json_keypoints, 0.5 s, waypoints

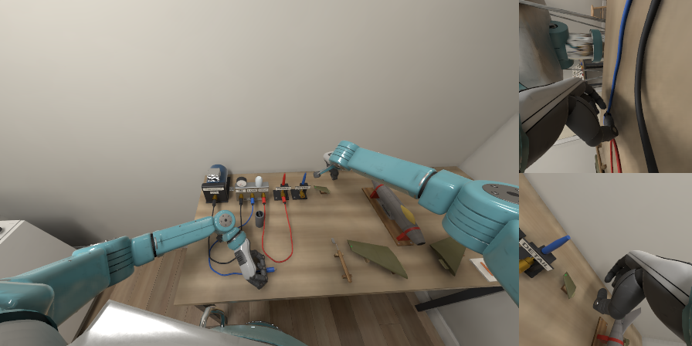R 665 -164 152, 13 -32 -94, 97 23 6, 8, tips 18 31 106, 18 63 108, 6 44 74. L 302 33 6, 19 -70 -69, 95 31 -5, 8, tips 18 -30 107, 18 -64 108, 6 -43 74. Base. Head 12 44. Camera 113 17 640, 70 15 -70, 21 -98 0
{"right": {"points": [649.1, -125.6, 264.6, 651.5, -167.2, 151.2, 678.3, -160.9, 152.8], "thumb": [17.7, 30.8, 106.3], "index": [17.7, 63.2, 107.6], "middle": [6.2, 43.6, 74.3]}, "left": {"points": [278.9, 116.3, 89.1, 315.2, 37.0, 5.5, 288.2, 28.2, 6.9], "thumb": [17.8, -30.3, 106.6], "index": [17.6, -64.1, 107.7], "middle": [6.1, -43.4, 73.9]}, "base": [0.0, 0.0, 0.000], "head": [0.210, 0.769]}

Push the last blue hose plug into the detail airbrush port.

{"right": {"points": [649.2, -125.7, 264.5, 651.7, -167.2, 151.2, 678.2, -161.0, 152.8], "thumb": [17.0, 29.5, 105.7], "index": [17.5, 62.9, 107.0], "middle": [6.1, 43.7, 74.2]}, "left": {"points": [277.9, 115.9, 82.9, 311.1, 35.7, -0.6, 292.1, 29.3, 0.4], "thumb": [17.8, -35.3, 106.6], "index": [18.6, -56.2, 107.8], "middle": [6.5, -42.9, 74.1]}, "base": [0.1, -0.5, 0.000]}
